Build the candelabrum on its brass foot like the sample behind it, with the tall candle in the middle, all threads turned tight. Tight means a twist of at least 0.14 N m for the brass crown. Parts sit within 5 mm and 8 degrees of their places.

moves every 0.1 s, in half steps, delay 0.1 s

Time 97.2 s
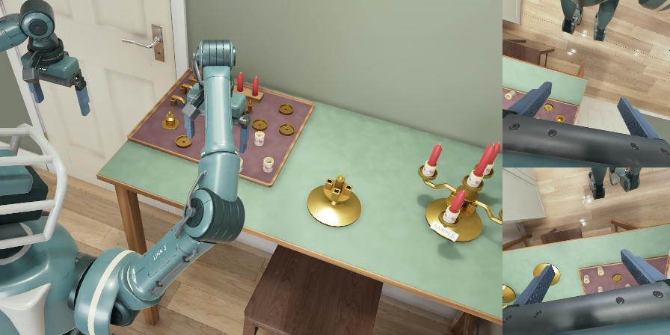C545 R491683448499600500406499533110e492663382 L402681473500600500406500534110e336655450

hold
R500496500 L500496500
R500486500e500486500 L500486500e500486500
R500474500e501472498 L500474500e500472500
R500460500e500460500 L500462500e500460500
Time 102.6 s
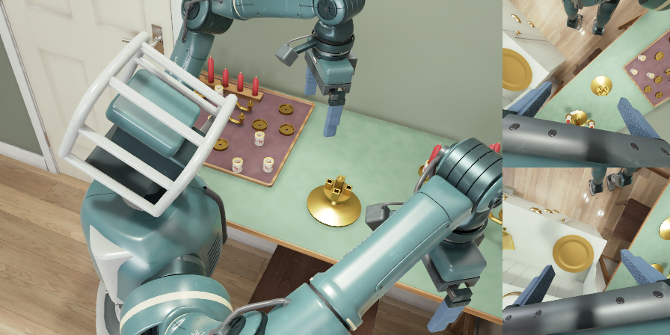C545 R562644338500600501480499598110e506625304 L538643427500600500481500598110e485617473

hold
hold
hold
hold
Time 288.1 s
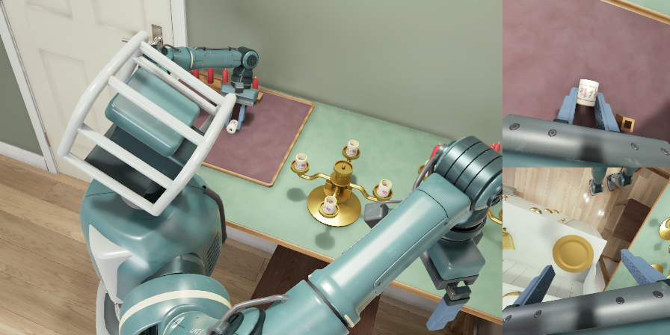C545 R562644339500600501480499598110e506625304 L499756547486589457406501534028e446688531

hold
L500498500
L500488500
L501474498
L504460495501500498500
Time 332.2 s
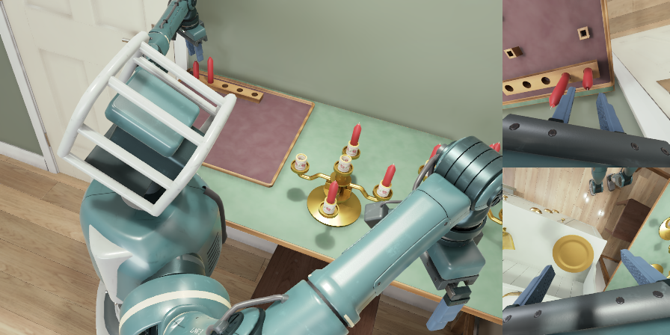C545 R562644339500600501480499598110e506625304 L466733610514598512435500576036e441688530

L500554500
L500552500
L500540500
L499526502
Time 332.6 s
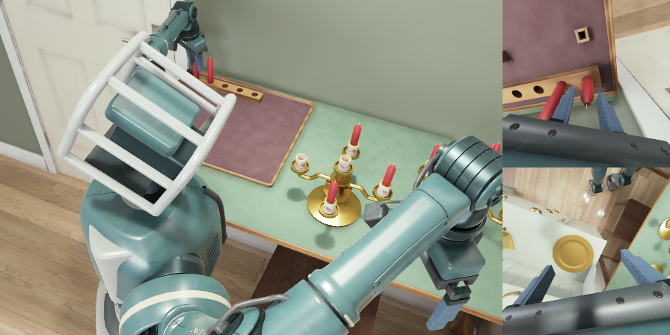C545 R562644339500600501480499598110e506625304 L467744610514598512435500576036e440689530

hold
L500502500
hold
L498500499500500500478
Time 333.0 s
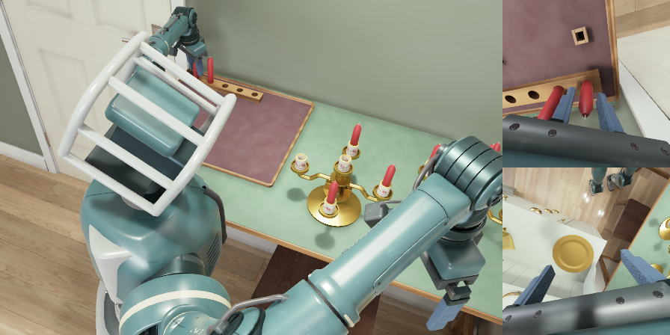C545 R562644339500600501480499598110e506625304 L467747610514598512435500576036e441689530

hold
hold
hold
hold
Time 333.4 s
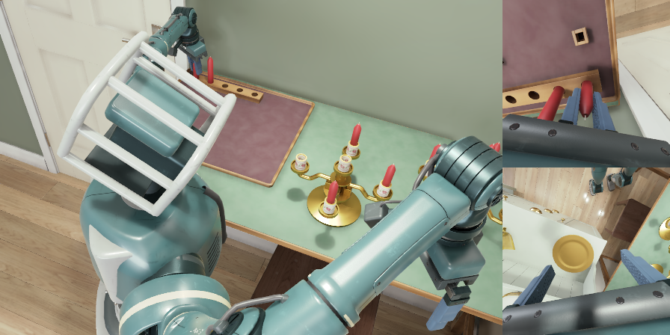C545 R562644339500600501480499598110e506625304 L466747610514598512435500576019e440690530

hold
L500494500
L500480500
L502464501
L503450500
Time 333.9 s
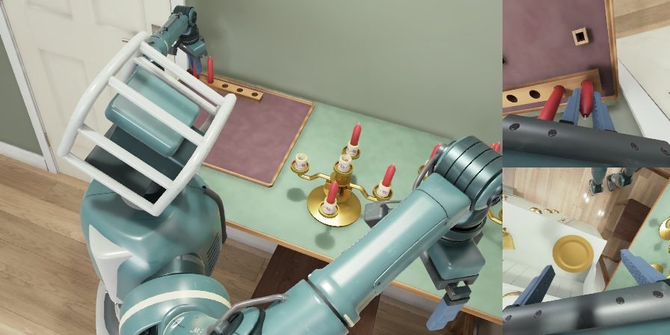C545 R562644339500600501480499598110e506625304 L466745610514598512435500576019e440690530

L503432500
L500412500
L504398495
L510390485
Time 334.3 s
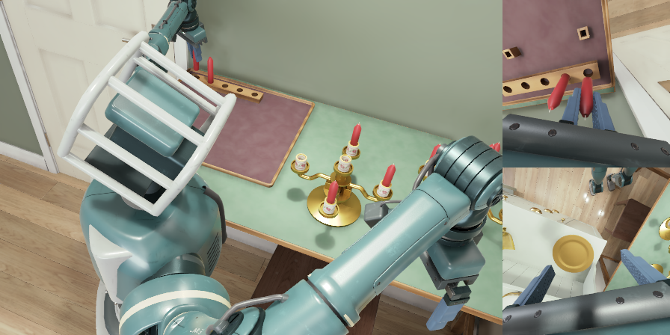C545 R562644339500600501480499598110e506625304 L467734610514598512435500576019e442688530

L521404467499500502500
L535428445
L545452428
L552468413498500499500e460534489
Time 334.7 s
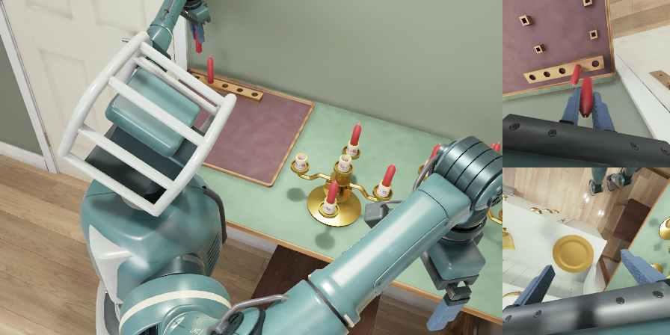C545 R562644339500600501480499598110e506625304 L471712603514598512435500576019e442686530

L559478403e465534488
L561486397e472532489
L562492395
L561496397
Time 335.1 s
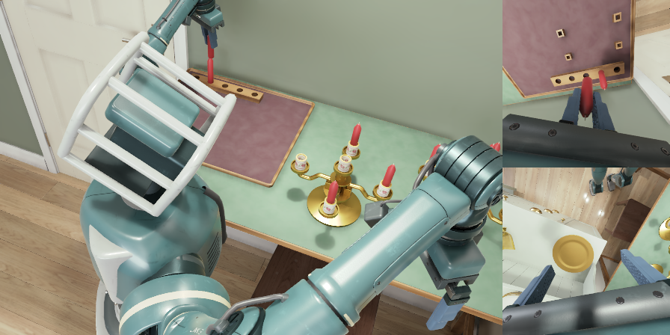C545 R562644339500600501480499598110e506625304 L482706584514598512435500576019e434693528

L561498400
L563498398
L563498398
L562496395
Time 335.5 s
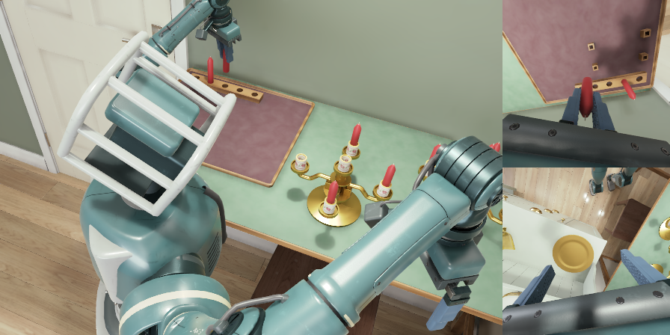C545 R562644339500600501480499598110e506625304 L495705564514598512435500576019e432694528

L562496395
L562498395
L564498397
L563496398
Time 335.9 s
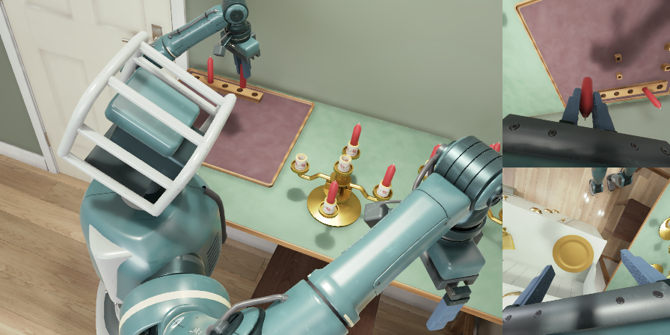C545 R562644339500600501480499598110e506625304 L507704543514598512435500576019e436691529

L561496397497500497500
L561496397
L560496398
L563496398
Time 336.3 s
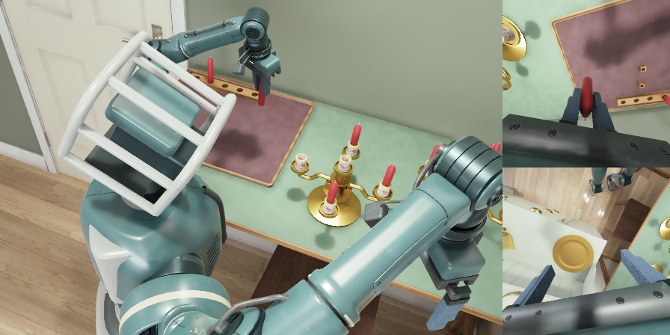C545 R562644339500600501480499598110e506625304 L520703522515598511435501576019e447684531

L563496398e579448495
L561496400
L557494401
L555496404498502499500
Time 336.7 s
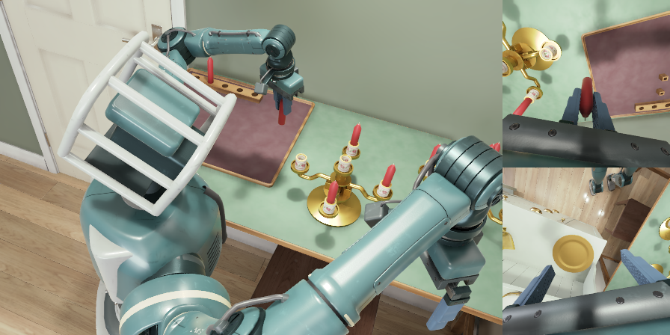C545 R562644339500600501480499598110e506625304 L533702501515598511435502576019e463674531

L551496417
L537498439
L522498463
hold
